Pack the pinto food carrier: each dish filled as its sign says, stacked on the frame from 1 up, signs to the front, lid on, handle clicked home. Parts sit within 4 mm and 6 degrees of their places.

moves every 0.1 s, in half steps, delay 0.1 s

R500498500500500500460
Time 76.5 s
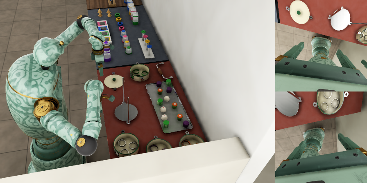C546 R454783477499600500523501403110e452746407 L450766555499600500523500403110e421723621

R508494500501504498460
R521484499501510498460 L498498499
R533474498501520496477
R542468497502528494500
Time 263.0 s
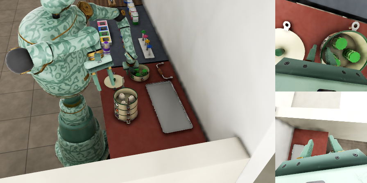C546 R474702450529582452415500448054e404648428 L494836625495597524598500521030e476727654

L498500499502500501470
hold
L500498500500500500500
hold
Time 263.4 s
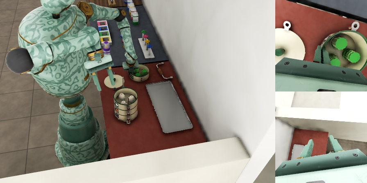C546 R474702450529582452415500448054e404648428 L494836625495597525598500521004e476727653

hold
hold
L500482500
L500462500
L500440500
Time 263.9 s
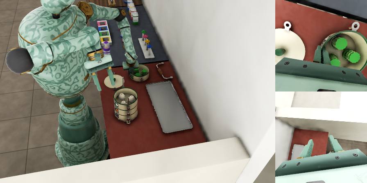C546 R474702450529582452415500448054e404648428 L494835625494597525598500521004e476726654

L499426496
L501422482
L503426466
L504432453
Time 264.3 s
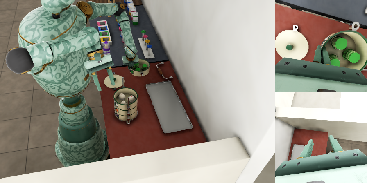C546 R474702450529582452415500448054e404648428 L494821623495597524598500521004e474718659

L505436448
L505438441
L504440439e528486478
L504442439e529488475
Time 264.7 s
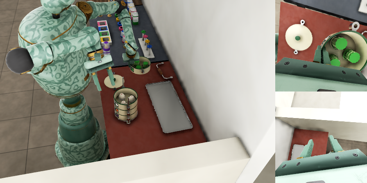C546 R474702450529582452415500448054e404648428 L495807612494597525598500521004e477715657

L505442439e530488473
L504442439e531488469
L504444439499500498500e531488467
L504444439
